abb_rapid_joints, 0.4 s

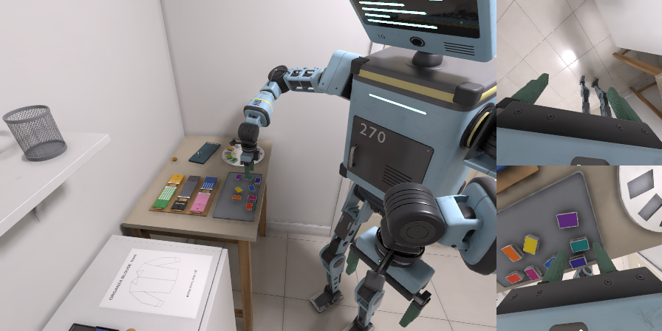R joints 33 82 -57 110 71 -64 79, 297 -467 51, 0 0 -100, -76 -65 0, 50. L joints 107 48 -98 97 -83 89 -132, 471 274 288, 0 0 -100, 0 -100 0, 110. Torso joints 519. Base. Camera 819 390 786, -42 -70 -57, -85 53 -3
T_ROB_R: MoveAbsJ [32.7,82.0,-57.3,110.1,70.8,-63.8,79.2], vmax, fine, tool0;
T_ROB_R: g_MoveTo 50.4;
T_ROB_L: MoveAbsJ [107.1,48.4,-98.1,96.7,-83.4,88.7,-132.2], vmax, fine, tool0;
T_ROB_L: g_MoveTo 110.0;
Set_torso [519.2];
Set_base [0.0,0.0,0.0];

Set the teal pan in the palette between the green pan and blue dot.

T_ROB_R: MoveAbsJ [32.0,80.9,-57.8,108.7,69.9,-62.8,79.0], vmax, fine, tool0;
Set_base [-0.1,0.0,0.0];
